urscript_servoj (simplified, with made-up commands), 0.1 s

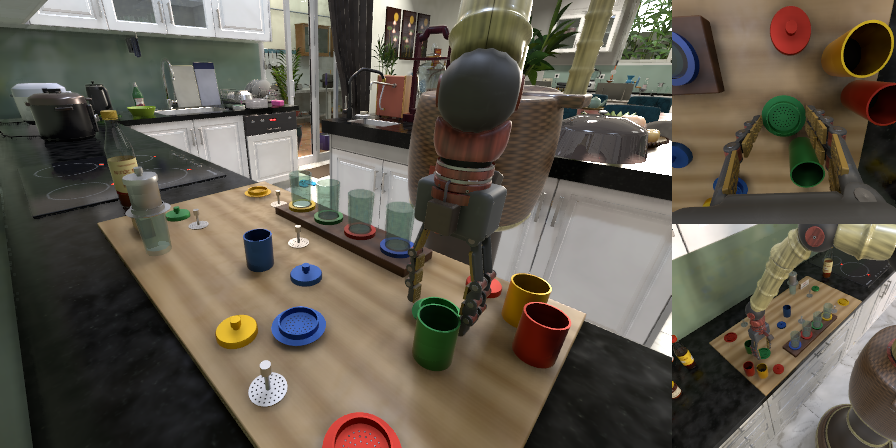R joints -24 42 32 78 0 29 22, 593 252 43, 0 0 -100, -3 100 0, 71. Torso joints 415. Camera 952 423 341, -61 -66 -43, -74 67 1
servoj([-0.4190, 0.7260, 0.5592, 1.3527, 0.0044, 0.5010, 0.3843])
rq_move(119)
set_torso([0.415])

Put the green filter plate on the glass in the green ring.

servoj([-0.4190, 0.7275, 0.5593, 1.3519, 0.0043, 0.5019, 0.3847])
rq_move(196)
